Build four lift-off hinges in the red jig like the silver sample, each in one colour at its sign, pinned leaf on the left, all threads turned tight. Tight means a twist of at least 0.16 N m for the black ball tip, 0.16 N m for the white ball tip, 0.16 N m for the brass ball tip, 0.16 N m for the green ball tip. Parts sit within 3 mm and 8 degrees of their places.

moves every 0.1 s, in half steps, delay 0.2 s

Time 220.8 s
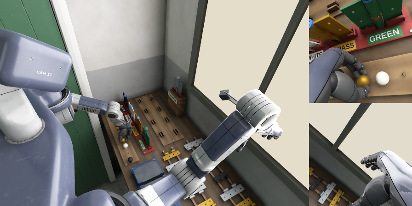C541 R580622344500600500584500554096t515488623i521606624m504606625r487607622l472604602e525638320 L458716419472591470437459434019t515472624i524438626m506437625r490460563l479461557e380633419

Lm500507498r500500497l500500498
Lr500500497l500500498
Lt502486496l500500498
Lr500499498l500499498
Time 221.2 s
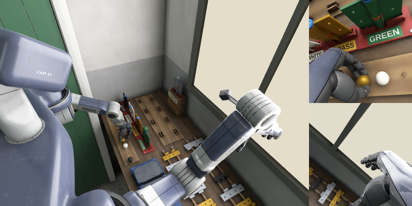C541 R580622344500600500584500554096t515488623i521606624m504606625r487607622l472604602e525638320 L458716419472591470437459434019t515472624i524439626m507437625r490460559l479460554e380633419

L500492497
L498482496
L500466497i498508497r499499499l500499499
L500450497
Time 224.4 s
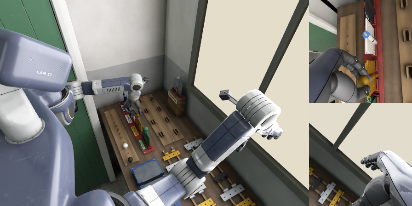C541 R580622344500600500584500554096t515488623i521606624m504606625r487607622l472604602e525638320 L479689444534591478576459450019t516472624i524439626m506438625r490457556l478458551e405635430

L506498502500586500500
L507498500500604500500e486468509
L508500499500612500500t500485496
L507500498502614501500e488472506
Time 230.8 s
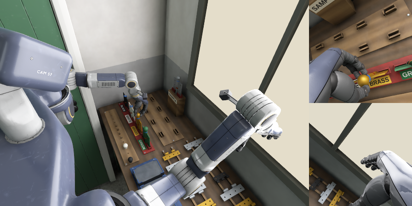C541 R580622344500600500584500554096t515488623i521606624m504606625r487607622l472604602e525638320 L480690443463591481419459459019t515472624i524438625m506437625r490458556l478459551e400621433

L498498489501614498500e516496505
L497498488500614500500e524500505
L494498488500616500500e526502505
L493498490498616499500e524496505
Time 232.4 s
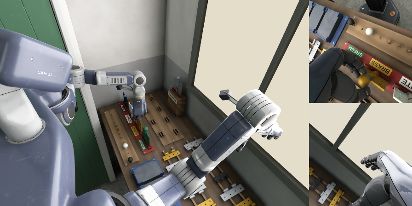C541 R580622344500600500584500554096t515488623i521606624m504606625r487607622l472604602e525638320 L480690442493591540485459590027t515476624i524434625m506434625r490457556l478458551e409620435

L506498502500388500500r500502506l501502505
L505498504502386501500t500499500r500501504l500501504e481504496
L505498504501386498500i499499500r500502504l501501506
L502498504501386498500r500501505e482498497
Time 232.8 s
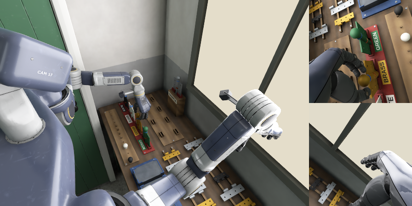C541 R580622344500600500584500554096t515488623i521606624m504606625r487607622l472604602e525638320 L480690443465591521423459549031t515477624i524430626m506431625r490459560l478460554e404621434

L500498507500386500500l501501504
L500498507500386500500l500500502e488494499
L496498505500386500500m500499500r500500502
L495498504500386500500
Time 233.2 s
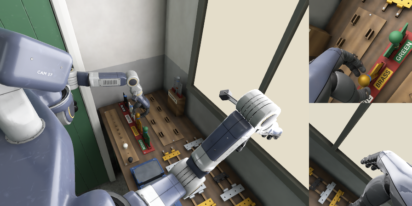C541 R580622344500600500584500554096t515488623i521606624m504606625r487607622l472604602e525638320 L480690443463591484416459465031t515476624i523430626m506431625r490460565l479461559e400621433

L495498504500386500500e501510498
L493498502502386501500
L492500501502386501500e513514500
L491500498500386500500
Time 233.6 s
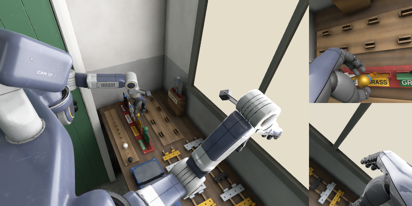C541 R580622344500600500584500554096t515488623i521606624m504606625r487607622l472604602e525638320 L480690444483591463462459417031t515476624i523430626m506430625r490460566l479461560e399623432

L490498497500386500500e518520499
L491498496500386500500e521522499
L492498494500390500500t500496500i500505500m500504500e525526497
L493498492500406500500e524526495
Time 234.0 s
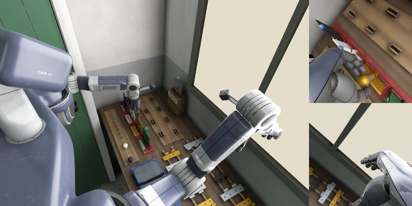C541 R580622344500600500584500554096t515488623i521606624m504606625r487607622l472604602e525638320 L479690444521591465546459421031t515476624i523430626m506430625r490460566l479461560e402628432

L495498494502426501500t500496500i500506500m500504500e520520497
L496500495500458500500t500496500i500506500m500504500
L500498497500484500500t500501500i500506500m500504500
Li500501500m500504500
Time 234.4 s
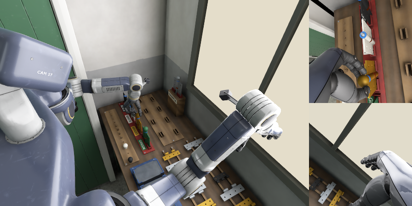C541 R580623344500600500584500554096t515488623i521606624m504606625r487607622l472604602e525638320 L479690443534591477576459449022t515473624i524436626m506435625r490460566l479461560e405632431

L500500497t501496499i500503499m500501500
Lt501489498i499504498m500501499r500499498l500500498
Lt501485496i499506498m500503498r500500497l501500497
Lt501486497i499506498m500504498r500500497
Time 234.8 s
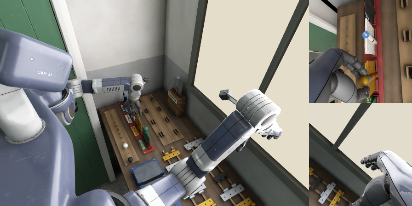C541 R580622344500600500584500554096t515488623i521606624m504606625r487607622l472604602e525638320 L479690444534591478576459450021t515473624i524438626m506436625r490460566l478461559e405632431

Li499507498m500505498r500500497l501499497
L498498499500506500500r500500497
L500498500500528500500r500500497l500500498
L503498500500556500500t501490498i499506499m500504499r500500497l500500498
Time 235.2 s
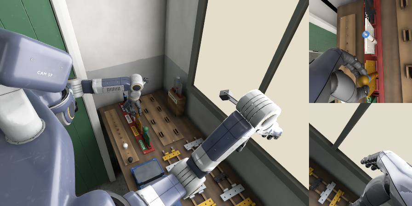C541 R580622344500600500584500554096t515488623i521606624m504606625r487607622l472604602e525638320 L479690444534591477576459449019t515471624i524438625m506436625r490460561l479460555e405632431

L504498501500586500500l500500498e490472507
L507498500500604500500r500499497l500499498
L508500499500612500500i499506498m500504498l500499498e485470506
L510500497501614498500
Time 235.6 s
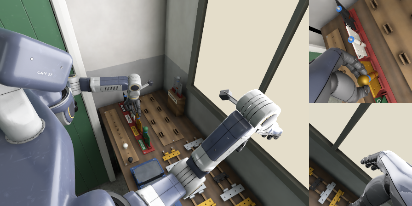C541 R580622344500600500584500554096t515488623i521606624m504606625r487607622l472604602e525638320 L479690444515591462535459416020t515471625i524438626m506436625r490460558l479460553e402627432

L508498496501614498500t501488497i499507498m500505498r499499499l500499499e490478503
L508498493500614500500t501486496i499508498e495480504
L508498493500614500500t501485496m500506498r499499499e498486503
L504498491501614498500i498508497r500498499e503492502
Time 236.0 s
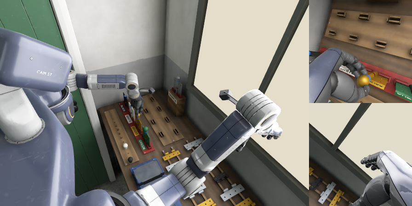C541 R580622344500600500584500554096t515488623i521606624m504606625r487607622l472604602e525638320 L480690443482591463459459419019t515471624i524438626m506436625r490458557l478458551e400622432

L503500490501614498500e508494503
L501500488501616498500e512498504
L501498488501616498500e515500504
L498498489500614500500e519500504
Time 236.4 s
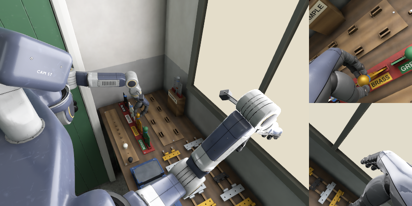C541 R580622344500600500584500554096t515488623i521606624m504606625r487607622l472604602e525638320 L480690443460591494410459487019t515471624i524438626m506437625r490457556l478458551e401620433

L497500488500614500500e522502504
L496500489500614500500e522502504
L493498490500614500500e526500505
L492498491500616500500e522498504
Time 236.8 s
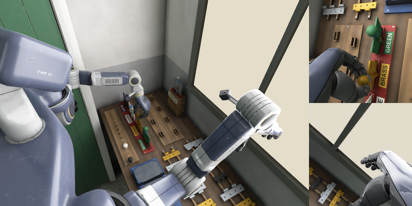C541 R580622344500600500584500554096t515488623i521606624m504606625r487607622l472604602e525638320 L480690442466591523425459552019t515471624i524438626m506437625r490457556l478458551e405620434

L490500493498616499500e524492505
L491500496500612500500e524490505
L492498497500594500500e519490504
L494498498500572500500t501489497i499506498m500504498
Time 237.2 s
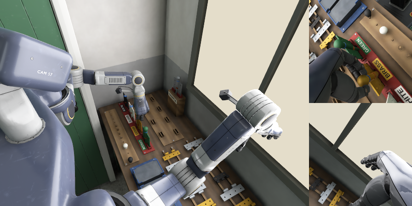C541 R580622344500600500584500554096t515488623i521606624m504606625r487607622l472604602e525638320 L479690442499591541498459591019t515471624i524438626m506437625r490457556l478458551e409619435

L497500498500542500500t500496499i500502499m500501499
L498500499500512500500t500501500i500499500m500499500
L502498497500474500500t499502500i500498500m500498500
L505498496500442500500t499503500i500497500m500497500
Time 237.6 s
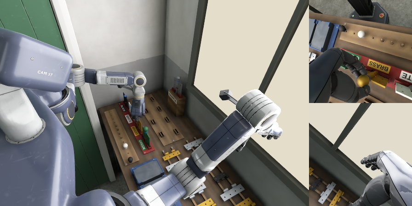C541 R580622344500600500584500554096t515488623i521606624m504606625r487607622l472604602e525638320 L479690442509591540521459589021t516473625i524437625m506436625r490457556l478458551e410618435

L507500498500414500500t500504500i500496500m500496500e494506498
L506498499500394500500i500494500m500496500r500502504l501502502
L506498502500388500500t500501500i500496500r500501503l501503503
L506498502500386500500r500502507l500502505e481506496
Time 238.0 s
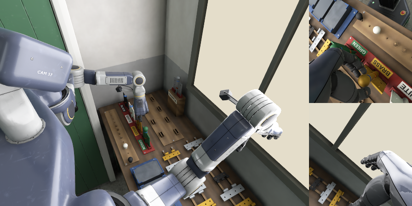C541 R580622344500600500584500554096t515488623i521606624m504606625r487607622l472604602e525638320 L480690442481591536458459581031t515477625i524431626m506431625r490458558l479460552e408620435

L506498502500386500500r500500504
L504498505501386498500r500500504e482498497
L504498505501386498500r500500502l501500502
L501498506500386500500r500500502
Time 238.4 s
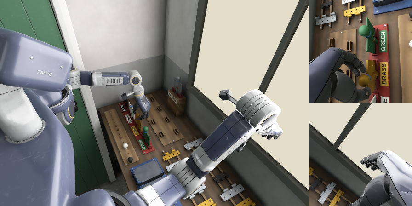C541 R580622344500600500584500554096t515488623i521606624m504606625r487607622l472604602e525638320 L480690443462591514414459531031t515477625i524430626m506431625r490459563l478461556e403621434

L499498504500386500500l501500502e491500498
L496498505500386500500r500501501l500500502
L494498505500386500500r500501501e496500499
L495498504500386500500r500501501e503504500
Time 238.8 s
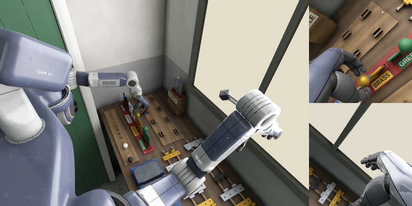C541 R580622344500600500584500554096t515488623i521606624m504606625r487607622l472604602e525638320 L480690443467591476425459448031t515477625i524430626m506431625r490459565l479461559e400621433

L492498504502386501500
L492498501500386500500e513514500
L491498498500386500500
L491498496500386500500e518520499
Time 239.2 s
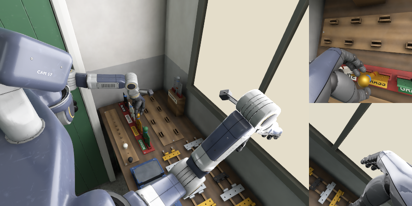C541 R580622344500600500584500554096t515488623i521606624m504606625r487607622l472604602e525638320 L479690444496591459490459409031t515477625i524430626m506431625r490460566l479461560e400623432

L491498496502386501500e521524499
L492498494502390501500t500495500i500505500m500504500e527526498
L495500494500406500500t500494500i500506500e522526497
L495500494500426500500t500494500i500506500m500504501e518522496
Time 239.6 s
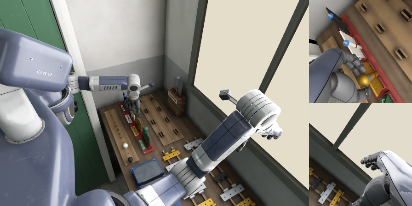C541 R580622344500600500584500554096t515488623i521606624m504606625r487607622l472604602e525638320 L479690444524591467554459426029t515475625i524431626m506431625r490460566l479461560e403628432

L496498495500458500500t500499500i500506500m500504501
L498498496500484500500i500506500m500505500
Lt500496499i499502499m500502499
Lt501489497i499503498m500503498r500500499l500500499
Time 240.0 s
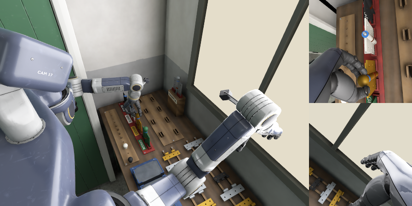C541 R580622344500600500584500554096t515488623i521606624m504606625r487607622l472604602e525638320 L479690443534591478576459450022t515473625i525438626m507436626r490460566l479461560e405631431

Lt502483496i498505498m499505498r500500497l501500497
L500498497t502483495i499507498m499507497
L498498499500506500500i499508498r500500497l501499497
L500498500500530500500t502485496r500500497l501500497
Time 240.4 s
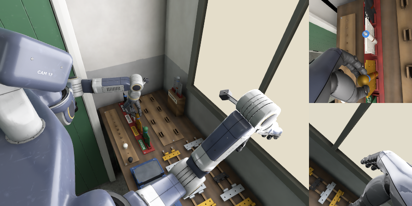C541 R580622344500600500584500554096t515488623i521606624m504606625r487607622l472604602e525638320 L479690443534591477576459450019t515470624i524437626m506436626r490460563l479461557e405631431

L503498502500558500500r500500497l500500498e494480505
L505498504500584500500r500500497l500500498
L506498502501604498500e485470506
L507498500501612498500r500499497l500499498
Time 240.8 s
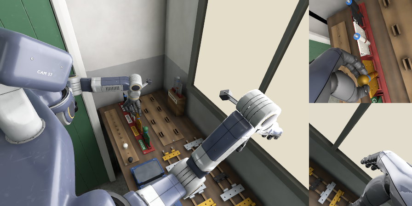C541 R580622344500600500584500554096t515488623i521606624m504606625r487607622l472604602e525638320 L479690444519591463543459420019t515471624i525438626m506436625r490460559l479461554e403628432

L508498499502614501500e486474505
L507498498500614500500
L506498495500614500500t500485496r499499499l500499499e493482502
L506498492501614498500e498484503
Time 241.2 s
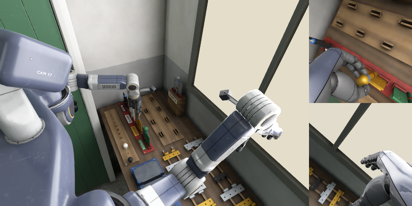C541 R580622344500600500584500554096t515488623i521606624m504606625r487607622l472604602e525638320 L480690444489591460477459412019t516471624i525438626m506436625r491459557l479460552e400623432

L506498492501614498500e500490503
L504498491501614498500r500498499l500499499e508496503
L503498490500614500500e510500503
L501500488500614500500e518504503
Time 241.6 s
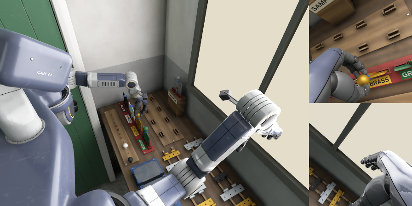C541 R580622344500600500584500554096t515488623i521606624m504606625r487607622l472604602e525638320 L480690443463591482418459459019t516471624i525438626m506436625r490458556l478458551e400620433

L500500487500614500500e518502503
L497498488498614499500e522502504
L494498488498616499500e522502504
L493500490500616500500e522500504
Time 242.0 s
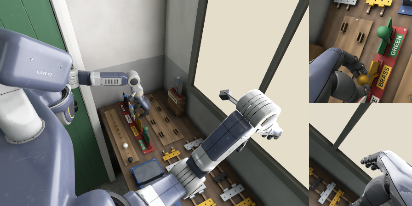C541 R580622344500600500584500554096t515488623i521606624m504606625r487607622l472604602e525638320 L480690443462591515416459535019t515471624i525438626m506436625r490457556l478458551e404620434

L492498491500614500500e526498505
L490498493500614500500e526496505
L492500494500612500500e524490505
L492498497500596500500e519490504
